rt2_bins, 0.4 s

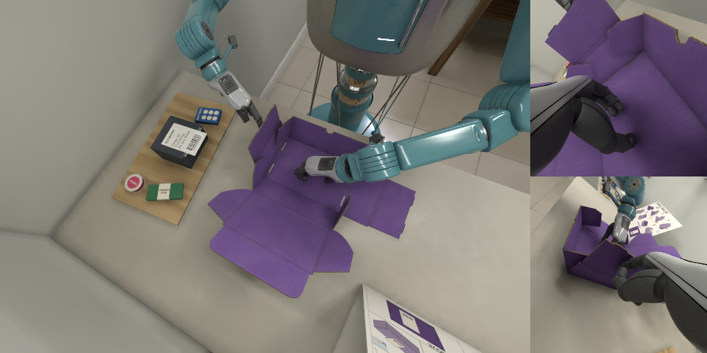R 463 -197 110, 5 11 -99, 43 90 12, 0, tips 33 78 95, 28 108 122, 5 41 64. L 500 37 17, 1 0 -100, -19 98 -1, 43, tips 15 -19 123, 21 -76 125, 4 -77 125. Base. Camera 753 84 657, -28 -26 -93, -48 87 -10

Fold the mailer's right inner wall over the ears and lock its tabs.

0 119 89 92 134 129 93 255 128 128 128 129 129 127 128 128 128 128 128 128 128 128 128 122 128 128 128 128 128 128 128 128 128 128 128 128
